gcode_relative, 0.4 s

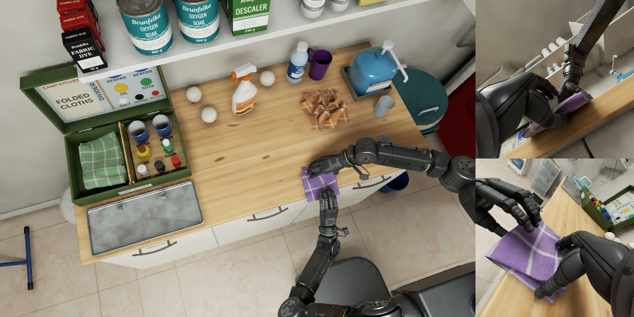R 546 103 913, 1 2 -100, 18 98 2, 81, tips 13 -11 103, 17 89 104, 2 91 105, -11 90 102, -24 88 86. L 473 119 920, 98 -18 -3, -3 1 -100, 40, tips 13 -13 104, 18 -65 105, 4 -66 105, -11 -66 102, -23 -68 92. Base. Camera 270 540 2077, 35 -12 -93, -30 -95 1

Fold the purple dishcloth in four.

T1 G91 G1 X-9.4 Y-4.4 Z0.5
T1 M100 (middle) -0.1 -1.2 -0.1
T2 G91 G1 X0.0 Y0.0 Z0.0 A0.0 B0.0 C0.0 S39.8
